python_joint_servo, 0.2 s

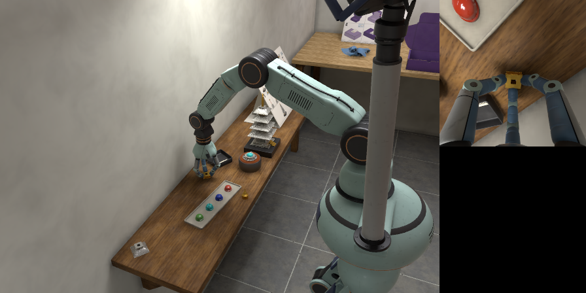R joints 9 56 79 2 39 -23, 577 -99 27, 1 0 -100, 98 21 1, 21, tips 0 -20 147, 17 14 146, -11 7 144. Torso joints 309. Base. Camera -67 991 961, 39 -74 -54, -90 -44 -5
arm.servo_j([0.165, 0.984, 1.381, 0.027, 0.678, -0.398])
arm.gripper.move(0.021)
arm.move_thumb(0.000, -0.020, 0.147)
arm.move_index(0.017, 0.014, 0.146)
arm.move_middle(-0.011, 0.007, 0.144)
torso.move(0.309)
base.move(0.000, 0.000, 0.000)

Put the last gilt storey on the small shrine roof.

arm.servo_j([0.165, 0.942, 1.393, 0.026, 0.710, -0.397])
arm.gripper.move(0.006)
arm.move_thumb(0.000, -0.011, 0.143)
arm.move_index(0.009, 0.003, 0.142)
arm.move_middle(-0.009, 0.005, 0.143)
